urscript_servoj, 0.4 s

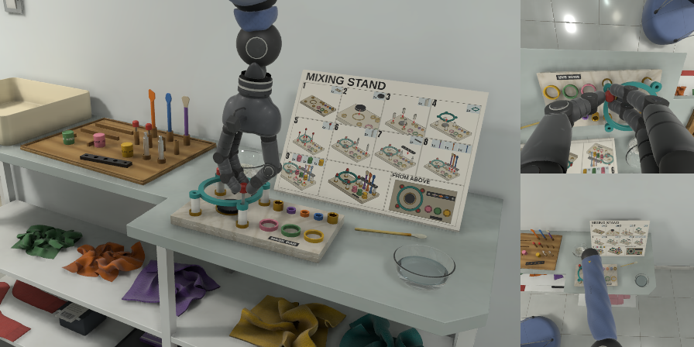R joints 113 60 -126 105 -70 10 23, 707 -466 117, -2 7 -100, -34 94 8, 4, tips 0 -14 176, 15 13 178, -15 12 178. Torso joints 742. Base. Camera 134 -1138 518, 62 68 -40, 75 -66 3
servoj([1.9727, 1.0445, -2.2043, 1.8243, -1.2132, 0.1832, 0.3970])
rq_move(248)
set_thumb([0.000, -0.014, 0.176])
set_index([0.015, 0.013, 0.178])
set_middle([-0.015, 0.012, 0.178])
set_torso([0.742])
set_base([0.000, 0.000, 0.0000])

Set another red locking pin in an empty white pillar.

servoj([1.9711, 1.0446, -2.2046, 1.8244, -1.2115, 0.1823, 0.3971])
rq_move(243)
set_thumb([0.000, -0.016, 0.176])
set_index([0.015, 0.015, 0.178])
set_middle([-0.015, 0.014, 0.179])
set_base([0.000, 0.000, -0.0005])
